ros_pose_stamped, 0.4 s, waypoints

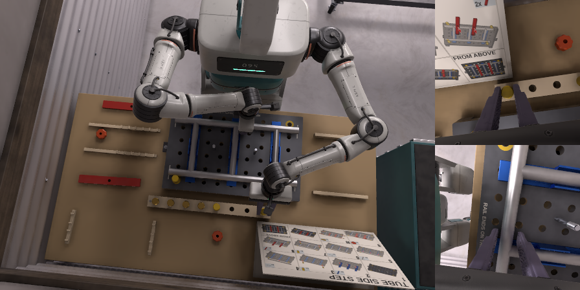R 265 7 879, 0 0 -100, 100 -1 0, 39. L 571 96 885, 34 0 -94, -1 -100 0, 24. Base. Camera 649 -53 2110, -24 -3 -97, -8 100 -1
right_pose: {position: {x: 0.2645, y: 0.0069, z: 0.8788}, orientation: {x: 0.712, y: 0.702, z: 0.000, w: 0.003}}
right_gripper: {position: 0.0387}
left_pose: {position: {x: 0.5706, y: 0.0959, z: 0.8846}, orientation: {x: 0.985, y: -0.007, z: 0.173, w: 0.001}}
left_gripper: {position: 0.0242}
base: {forward: 0.0000, left: 0.0000, turn_left: 0.000}

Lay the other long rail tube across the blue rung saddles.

right_pose: {position: {x: 0.2652, y: 0.0059, z: 0.8973}, orientation: {x: 0.715, y: 0.699, z: 0.000, w: 0.003}}
left_pose: {position: {x: 0.5701, y: 0.0963, z: 0.9028}, orientation: {x: 0.985, y: -0.003, z: 0.173, w: 0.000}}
left_gripper: {position: 0.0000}
base: {forward: -0.0001, left: 0.0000, turn_left: 0.000}
